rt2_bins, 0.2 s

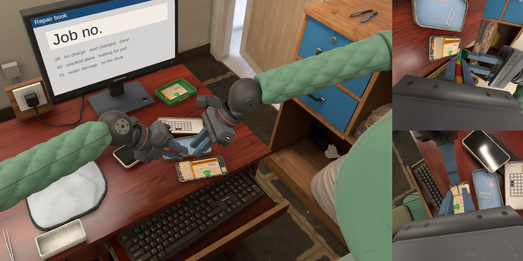R 628 -157 99, 17 56 -81, 96 -30 0, 22. L 641 -115 92, -25 -75 -61, -18 -58 80, 13. Base. Camera 95 211 824, 58 -40 -71, -53 -85 4

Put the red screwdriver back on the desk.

0 131 135 118 128 128 128 204 128 128 128 128 128 128 255 128 128 128
